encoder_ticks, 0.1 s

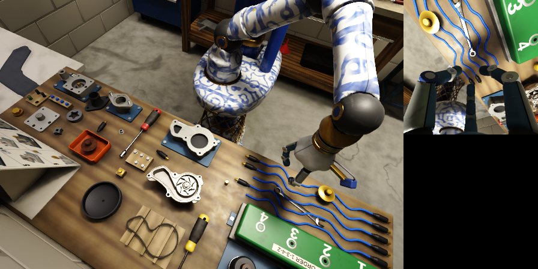R joints -83 44 -59 84 38 74 80, 411 372 141, 0 -1 -100, 51 -86 1, 39, tips 0 -27 147, 23 14 147, -24 14 146. Torso joints 517. Base. Camera 753 231 671, -50 -22 -84, -47 88 5
1100,2552,1372,3002,2482,2893,2958,39,0,-27,147,23,14,147,-24,14,146,517,0,0,2048

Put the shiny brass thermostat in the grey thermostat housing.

1096,2598,1392,2905,2505,2932,3030,39,0,-27,146,24,14,146,-23,13,146,516,0,0,2048
